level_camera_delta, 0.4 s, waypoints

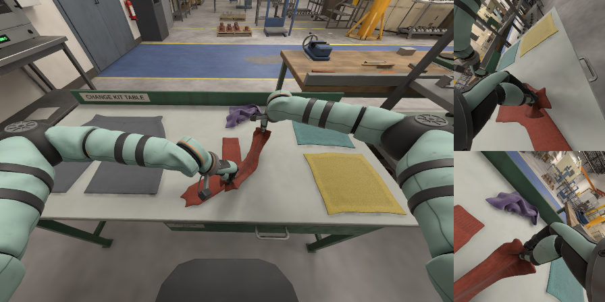R 158 438 506, 0 100 0, 8 0 100, 0, tips 14 30 105, 18 40 105, 4 39 104. L 4 440 248, 1 100 0, -87 1 -50, 0, tips 12 -42 104, 18 -39 104, 3 -41 106. Base. Head 0 42. Camera 749, 0 76 65, 100 0 0

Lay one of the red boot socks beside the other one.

R427489505500496500500t505539477i497475484m500489493 L435488499500496501500t507464476i497524485m502515491 B500500500 E499500
